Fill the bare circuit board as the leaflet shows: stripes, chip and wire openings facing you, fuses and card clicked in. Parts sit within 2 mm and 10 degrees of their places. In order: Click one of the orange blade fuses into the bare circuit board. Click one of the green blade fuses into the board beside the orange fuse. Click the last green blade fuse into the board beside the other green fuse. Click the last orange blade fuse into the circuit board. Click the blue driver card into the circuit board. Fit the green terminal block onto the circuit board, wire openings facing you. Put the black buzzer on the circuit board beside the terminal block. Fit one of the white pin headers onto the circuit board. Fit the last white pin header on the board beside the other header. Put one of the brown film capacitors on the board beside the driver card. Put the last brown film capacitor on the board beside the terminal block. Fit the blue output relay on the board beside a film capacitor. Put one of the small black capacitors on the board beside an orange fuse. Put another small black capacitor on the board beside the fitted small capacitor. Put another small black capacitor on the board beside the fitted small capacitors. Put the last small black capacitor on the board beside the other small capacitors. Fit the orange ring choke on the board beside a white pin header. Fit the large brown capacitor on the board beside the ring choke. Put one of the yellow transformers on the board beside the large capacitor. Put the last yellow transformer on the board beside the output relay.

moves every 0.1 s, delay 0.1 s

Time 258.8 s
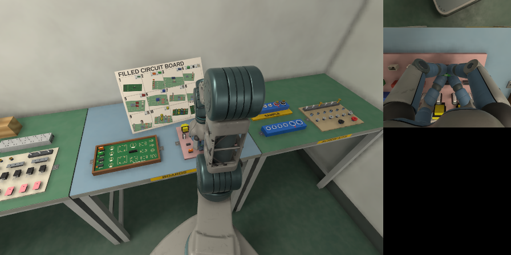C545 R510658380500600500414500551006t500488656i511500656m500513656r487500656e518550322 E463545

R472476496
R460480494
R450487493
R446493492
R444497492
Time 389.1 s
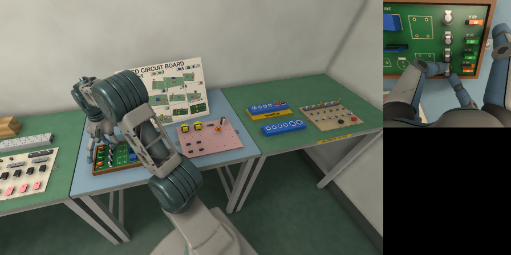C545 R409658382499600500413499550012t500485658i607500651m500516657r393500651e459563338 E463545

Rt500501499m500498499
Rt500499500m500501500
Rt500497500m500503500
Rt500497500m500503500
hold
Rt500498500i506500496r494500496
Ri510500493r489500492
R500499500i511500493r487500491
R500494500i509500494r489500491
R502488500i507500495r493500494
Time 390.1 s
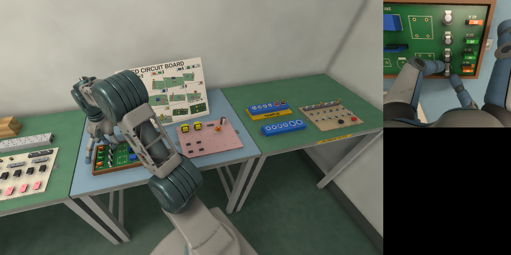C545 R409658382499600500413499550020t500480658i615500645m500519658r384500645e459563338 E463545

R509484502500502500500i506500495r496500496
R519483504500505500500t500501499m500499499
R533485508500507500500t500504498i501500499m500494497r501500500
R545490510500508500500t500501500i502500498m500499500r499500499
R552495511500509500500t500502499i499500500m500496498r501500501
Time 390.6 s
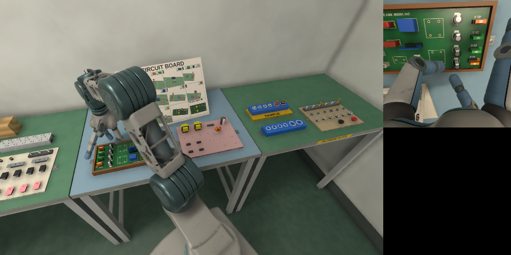C545 R416651383499600501416499555017t500482657i623500639m500518657r377500639e466559337 E463545

R554498512499510499500t500502499i496500504m500496498r503500503
R555499512499510499500i493500506m500496498r506500505
R555500512500510499500i493500505r507500505
R556499511500511500500i493500505m500499500r507500505
R555499511499511500500i493500505r506500505
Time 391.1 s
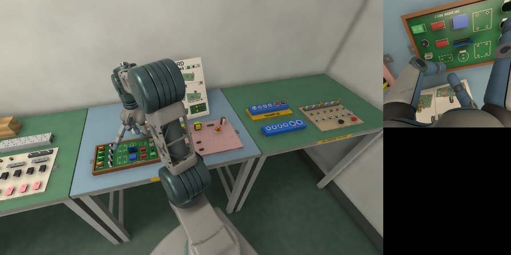C545 R445649390499600501427499569010t500484656i617500644m500513655r382500643e482554335 E463545

R555500512499510499500r504500503
R555501513500510499500i495500504r505500503
R555500512500510499500i495500503r506500504
R555499512500510500500
R555500512500510500500
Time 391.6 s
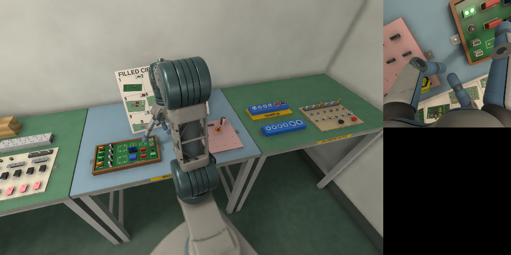C545 R474649396499600500442499581009t500485656i609500650m500513655r390500649e496552335 E463545

R555500512500510499500
R555500512500510499500
R555500512500511499500
R555500512500511500500
R554500512500510500500
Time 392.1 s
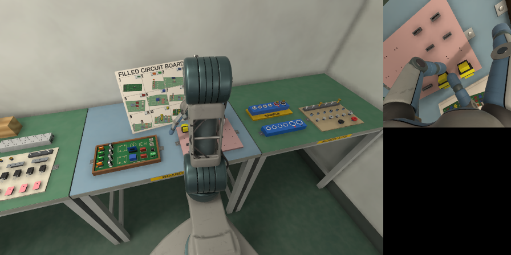C545 R504649402500600500458500591009t500485656i607500651m500513655r393500651e508552337 E463545

R551500511500509499500
R545501509500508499500
R534503507500506500500
R523505505500505500500
R512507503
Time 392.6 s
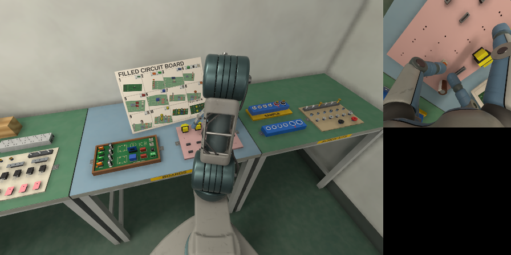C545 R528650408499600500473500596009t500485656i607500651m500513655r393500651e518554343 E463545

R504507501
hold
hold
R499500500
hold
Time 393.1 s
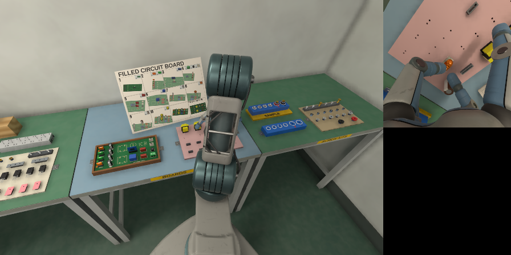C545 R532652408500600500475500597009t500485656i607500651m500513655r393500651e520554345 E463545

hold
Ri502500499r499500499
Rt500498501i508500495m500503501r492500495
Rt500495502i515500489m500507503r486500490
Rt500495502i515500488m500508503r486500490
Rm500506502r490500492
Rr494500495
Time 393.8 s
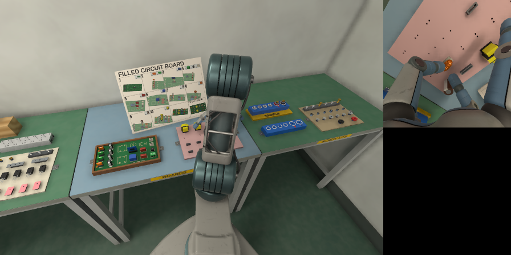C545 R531652408500600500475500597018t500481657i619500642m500518657r382500643e520554345 E463545

Rt500499500
Ri501500500
hold
R500501500
R500504500
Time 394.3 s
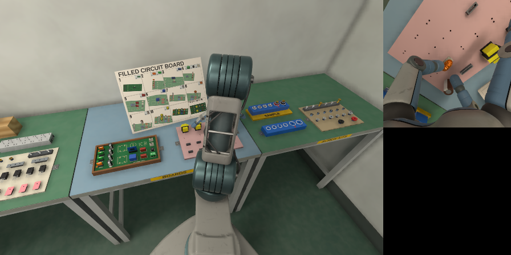C545 R531652408500600500475500597023t500479657i624500638m500521658r376500638e520554345 E463545

R500508500
R500509500
R500509500
R500508500
R500506500
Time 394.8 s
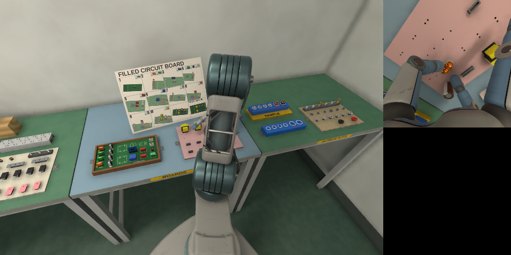C545 R532656408500600500475500597023t500479657i624500638m500521658r376500638e520555347 E463545

R500504500
hold
hold
Rt500505500m500495500
hold
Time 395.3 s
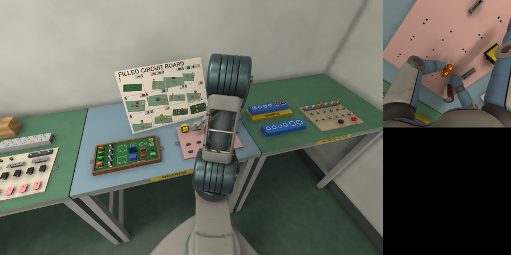C545 R532658408500600500475500597023t500479657i624500638m500521658r376500638e520556348 E463545

Rt500505500m500494500
Rt500505500m500494500
Rt500505500m500494500
Rt500505500m500494500
Rt500502499m500497498
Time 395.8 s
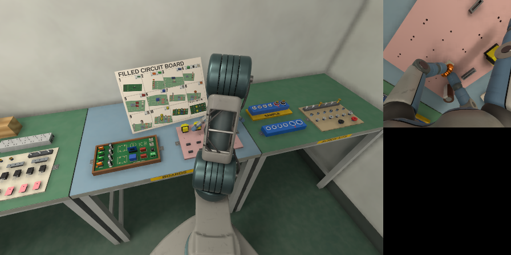C545 R532658408500600500475500597008t500486658i624500638m500514658r376500638e520556348 E463545

Rt500504497i498500502m500492495r502500502
R500500500t500506496i494500506m500490494r506500505
R500495500i493500506r507500506
R499488499t500507497i493500506m500490495r507500506
R495481498i493500506r507500505
R488476497i493500505r507500505
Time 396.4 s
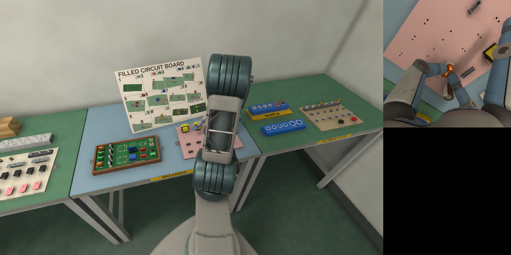C545 R531656408500600500475500597006t500487657i618500644m500513658r382500644e520555346 E463545

R475475495t500506497i494500504r507500505e490494484
R462479492i495500503r507500505
R454486489i494500504r507500505
R449492488i493500504
R448496488i493500504r502500501
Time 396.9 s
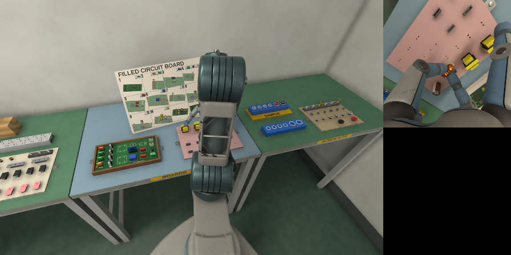C545 R516645405500600500475500597006t500487657i609500650m500513658r392500651e513552338 E463545

R448499488i496500502r498500498
R447500488i496500502r497500498
R447500488i496500502r501500501
R447499488r504500502
R448500488i497500501r502500501
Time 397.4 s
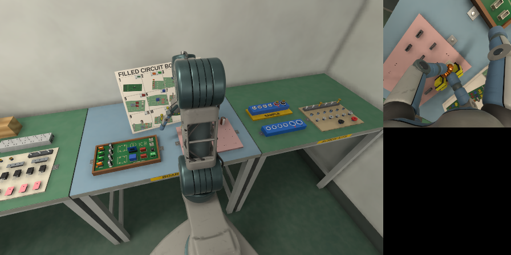C545 R489644398500600500475500597006t500487657i601500654m500513658r393500651e501551333 E463545

R448500488
R447500488i498500501r502500501
R447502488
R449505488
R454509489
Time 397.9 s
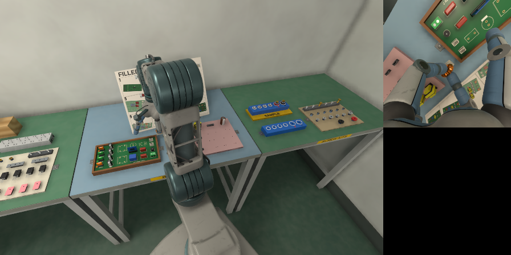C545 R460644392500600500475500597006t500487657i598500656m500513658r397500653e489552332 E463545

R460513491
R473518494r502500501
R486520497
R495516499
R499509500
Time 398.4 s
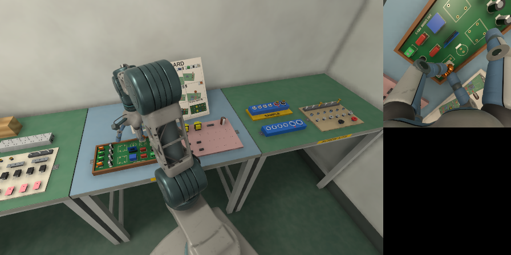C545 R443652388500600500475500597006t500487657i597500656m500513658r399500654e479554334 E463545

R500504500
R501501500
hold
hold
hold
R500501500
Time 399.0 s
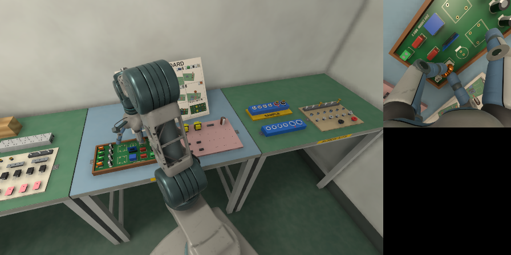C545 R442654388500600500475500597006t500487657i597500656m500513658r399500655e478555335 E463545

hold
R500502500
R500503500
R500503500
R500503500
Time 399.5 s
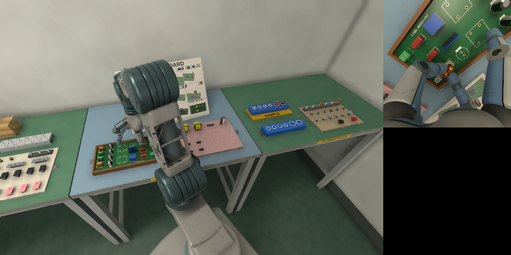C545 R442656388500600500475500597006t500487657i597500656m500513658r399500655e478555335 E463545

R500503500
hold
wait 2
Rt500503499m500495498
Rt500501500m500501500
Rt500498500m500502500
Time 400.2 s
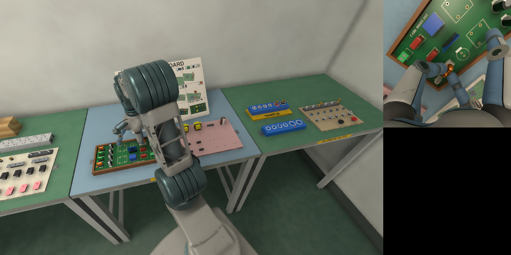C545 R442657388500600500475500597006t500487657i597500656m500513658r399500655e477555336 E463545

Rt500496500m500504500
hold
Ri502500499r498500499
Ri514500492r488500493
Ri517500490r486500491
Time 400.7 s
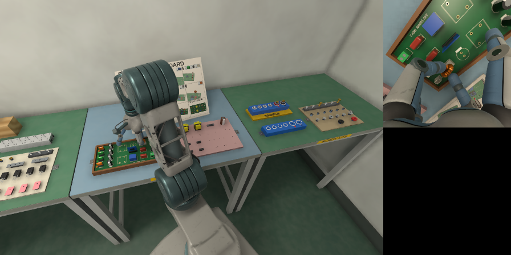C545 R442657388500600500475500597015t500483658i598500656m500517658r399500655e477555336 E463545

R500497500i517500489r487500491
R501491499i514500490r491500493
R506486501501499500500i511500491r490500492
R515485505500497500500r492500493
R527488511500494500500t500493500i504500496m500507500
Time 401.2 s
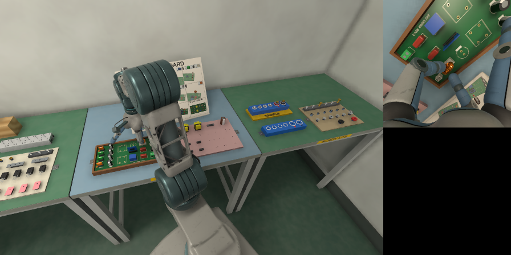C545 R443653388500600501474499597015t500483658i620500642m500517658r382500643e479554334 E463545

R539491515500491500500
R548495517500489500500
R552498519500488500500r499500499
R553499520500487500500
R553499520500487499500
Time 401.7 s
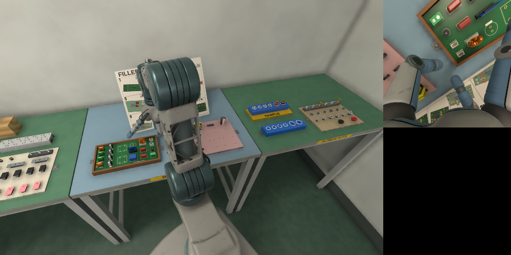C545 R464649395499600501459499591029t500476658i624500639m500524658r377500639e491553335 E463545

R553500519500488499500
R553500519500488499500
R553500520500488500500
R553500520500488500500
R553500519500488499500
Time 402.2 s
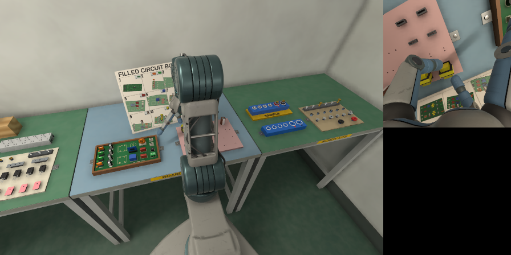C545 R492649406499600500439499579029t500476658i624500638m500524658r376500638e504553341 E463545

R553500519500488499500
R553500520500488500500
R553500520500488500500
R551500519501488499500
R546500517501489499500
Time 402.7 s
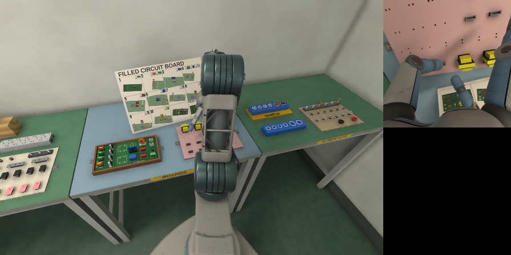C545 R521649416499600499422500563029t500476658i624500638m500524658r376500638e518557350 E463545

R538502514500491500500
R528504510500494500500
R517506506501496499500
R507507503
R501506500
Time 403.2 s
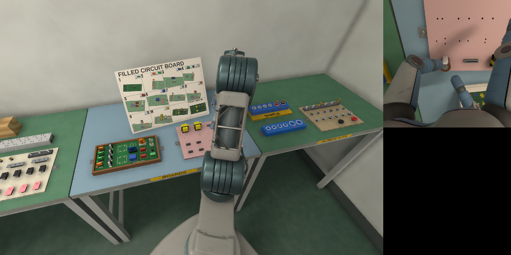C545 R539651423500600500414500551029t500476658i624500638m500524658r376500638e527561356 E463545

hold
hold
hold
R500505501
R500510500500501500500
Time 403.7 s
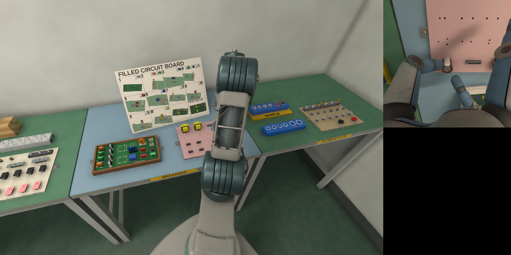C545 R539652423500600500414500551029t500476658i624500638m500524658r376500638e527561357 E463545

R500512500
R500510500
R500507500
hold
R500501500
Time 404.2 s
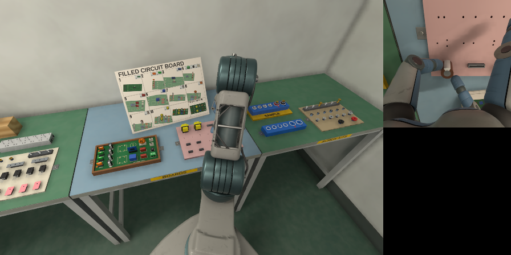C545 R539657423500600500414500551029t500476658i624500638m500524658r376500638e527562358 E463545

Rt500506500m500494500
hold
Rt500506499m500494499
Rt500502499
Rt500505497i499500501m500492496r501500501
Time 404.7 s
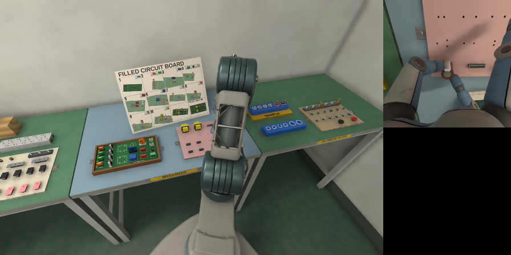C545 R539657423500600500414500551022t500480658i624500638m500521659r376500638e528562358 E463545

Rt500507496i494500505m500489494r506500505
R500499500i493500506r507500506
R500494500i493500506m500489495r507500506
R499488499t500506498i493500505r507500505
R495481498i493500505r507500505
